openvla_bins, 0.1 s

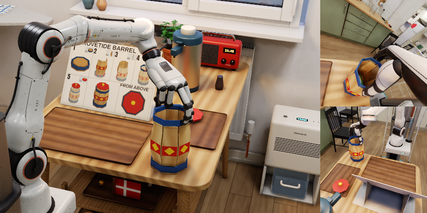R 42 17 1679, 1 91 41, 67 30 -68, 126, tips 21 -7 176, 33 140 178, 9 141 178, -14 62 80, -31 59 72. Base. Camera 1772, 4 -88 -47

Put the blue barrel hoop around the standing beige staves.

128 129 128 131 128 129 208 128 128 128 128 128 128 128 128 128 128 128 128 128 128 128 128 128 128
